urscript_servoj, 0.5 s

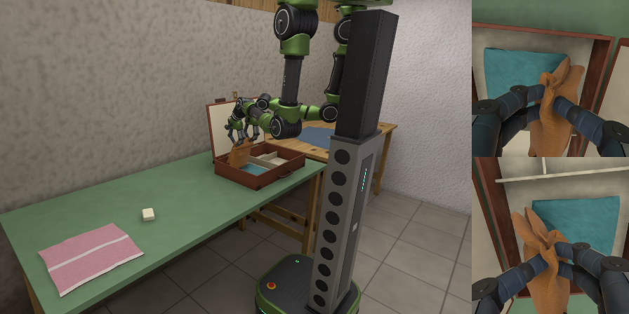R joints -27 -2 103 -15 -64 -150, 482 -35 192, 0 8 -100, -100 -1 0, 4, tips 0 -10 142, 12 11 145, -12 10 144. L joints -20 -4 106 -11 -63 -156, 483 81 192, 0 -8 -100, 100 1 0, 5, tips 0 10 143, 12 -12 145, -12 -12 145. Torso joints 820. Base. Camera -514 1168 665, 63 -69 -35, -73 -68 2
servoj([-0.4698, -0.0311, 1.7978, -0.2621, -1.1096, -2.6134]) # right
rq_move(248) # right
set_thumb([0.000, -0.010, 0.142]) # right
set_index([0.012, 0.011, 0.145]) # right
set_middle([-0.012, 0.010, 0.144]) # right
servoj([-0.3547, -0.0758, 1.8452, -0.1905, -1.0926, -2.7234]) # left
rq_move(244) # left
set_thumb([0.000, 0.010, 0.143]) # left
set_index([0.012, -0.012, 0.145]) # left
set_middle([-0.012, -0.012, 0.145]) # left
set_torso([0.820])
set_base([0.000, 0.000, 0.0000])

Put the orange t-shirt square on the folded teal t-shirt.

servoj([-0.4818, -0.0623, 1.7311, -0.2862, -1.0163, -2.5690]) # right
rq_move(255) # right
set_thumb([0.000, 0.013, 0.129]) # right
set_index([0.012, -0.009, 0.135]) # right
set_middle([-0.012, -0.008, 0.135]) # right
servoj([-0.3674, -0.1065, 1.7751, -0.2127, -0.9931, -2.6853]) # left
rq_move(255) # left
set_thumb([0.000, -0.013, 0.129]) # left
set_index([0.012, 0.009, 0.135]) # left
set_middle([-0.012, 0.008, 0.136]) # left
set_base([0.000, 0.000, 0.0001])
